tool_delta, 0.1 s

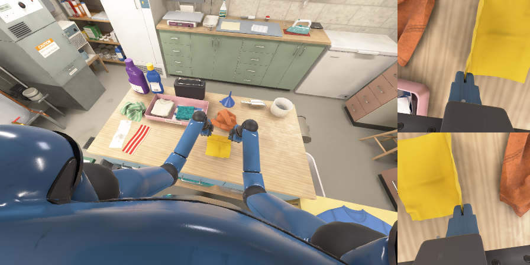R 209 752 427, -19 95 25, 22 -21 95, 2. L 69 755 462, 29 95 15, -21 22 -95, 2. Base. Camera 851, 0 85 53, 100 0 0

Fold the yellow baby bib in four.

R497497505495500499498 L501506505506500501498 B500500500
